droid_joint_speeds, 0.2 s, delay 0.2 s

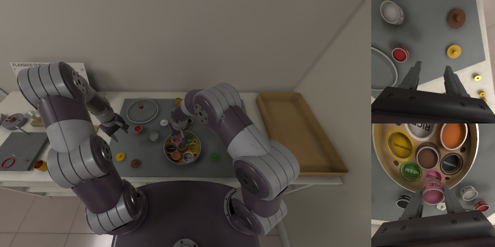R joints -33 22 42 84 -2 19 4, 431 47 101, 19 11 -98, -49 87 0, 47. L joints 23 29 14 109 0 28 30, 401 337 132, 0 0 -100, -81 59 0, 53. Torso joints 725. Base. Head 0 55. Camera 15 2 790, 57 0 -82, 0 -100 0

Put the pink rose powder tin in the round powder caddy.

[-0.02, 0.19, 0.07, -0.09, -0.03, -0.18, 0.05, 0.61, 0.00, 0.00, 0.00, 0.00, 0.00, 0.00, 0.00, 0.44, 0.000, 0.000, 0.000, 0.00, 0.00, 0.00]
